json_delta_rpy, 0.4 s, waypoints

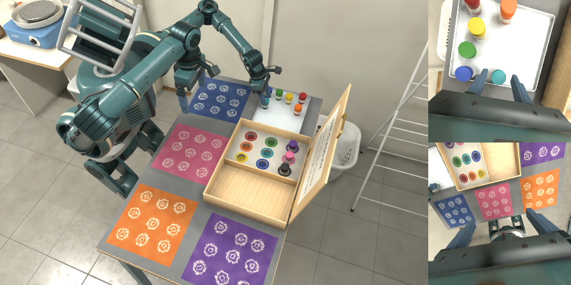R 352 -24 404, 0 0 -100, 0 -100 0, 110. L 483 377 64, 33 0 -94, 0 -100 0, 50. Base. Camera 710 -641 1091, -27 55 -79, 92 38 -5

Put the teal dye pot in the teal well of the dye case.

{"right": {"position": {"x": -0.1, "y": 0.2, "z": 0.1}}, "left": {"position": {"x": -0.4, "y": 0.1, "z": -20.5}, "rotation": {"roll": 0.0, "pitch": 0.1, "yaw": 0.1}}, "base": {"forward": -0.1, "left": 0.0, "turn_left": 0.0}}
